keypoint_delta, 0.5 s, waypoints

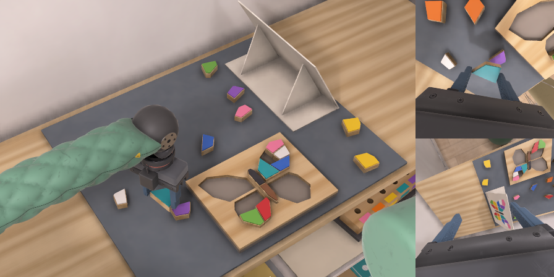R 351 661 1015, 0 100 0, -89 0 -46, 110. L -99 1010 736, 0 100 0, 87 0 -50, 58. Camera 1092, 0 75 66, 100 0 0

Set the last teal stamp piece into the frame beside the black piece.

R500501501500500501500500501 L629500557479499482521500517
